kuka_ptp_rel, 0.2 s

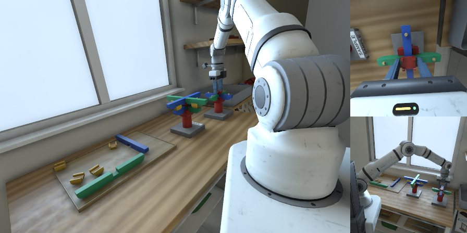R joints 73 50 68 0 62 -50, 264 -647 155, 1 -1 -100, -39 -92 0, 43. Torso joints 481. Base. Camera 150 319 371, 36 -87 -35, -93 -35 -11

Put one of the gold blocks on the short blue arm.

PTP_REL {A1 -0.17, A2 -1.74, A3 0.10, A4 0.23, A5 1.23, A6 0.07}
GRIP(47.2)
